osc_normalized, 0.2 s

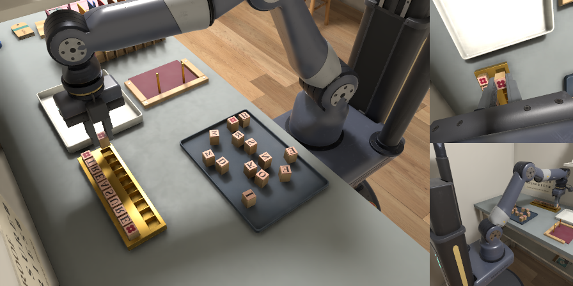R 601 -118 861, 0 1 -100, -100 0 0, 19. Base. Camera 706 423 1390, -39 -55 -74, -82 58 0

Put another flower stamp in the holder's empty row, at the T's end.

[-0.001, 0.001, -0.021, 0.000, 0.001, -0.007, 0.73, 0.000, 0.000, 0.000]
